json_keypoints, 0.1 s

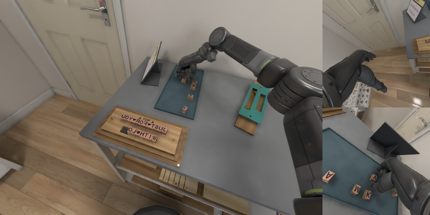R 695 -255 29, 0 0 -100, 51 86 0, 17, tips 15 24 124, 16 69 125, 7 43 74, -10 40 66, -22 39 60. L 385 333 276, 0 0 -100, -100 0 0, 96, tips 15 12 123, 21 -106 124, 4 -106 125, -13 -107 122, -28 -104 102. Base. Head -12 35. Camera 199 -17 405, 64 -17 -75, -20 -98 5
{"right": {"points": [694.5, -254.4, 148.9, 685.1, -270.6, 28.9, 704.0, -238.9, 28.8], "thumb": [15.4, 24.5, 124.0], "index": [15.5, 69.3, 125.5], "middle": [6.7, 43.4, 73.8], "ring": [-10.2, 40.0, 66.0], "little": [-21.5, 39.2, 59.9]}, "left": {"points": [385.4, 333.6, 396.3, 327.2, 333.3, 276.4, 443.2, 333.5, 276.2], "thumb": [15.0, 12.0, 123.1], "index": [21.1, -105.7, 124.2], "middle": [4.0, -106.2, 125.3], "ring": [-12.6, -106.9, 121.5], "little": [-28.1, -104.4, 102.2]}, "base": [0.0, 0.0, 0.000], "head": [-0.205, 0.613]}

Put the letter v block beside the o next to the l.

{"right": {"points": [694.3, -254.8, 147.7, 686.6, -268.3, 27.7, 702.2, -242.0, 27.7], "thumb": [15.4, 28.5, 124.0], "index": [15.5, 64.3, 125.5], "middle": [6.6, 43.5, 74.0], "ring": [-10.3, 39.9, 66.0], "little": [-21.2, 39.3, 60.0]}, "left": {"points": [385.6, 333.6, 396.2, 327.4, 333.2, 276.3, 443.4, 333.3, 276.1]}, "base": [-0.2, -0.1, 0.000], "head": [-0.202, 0.611]}
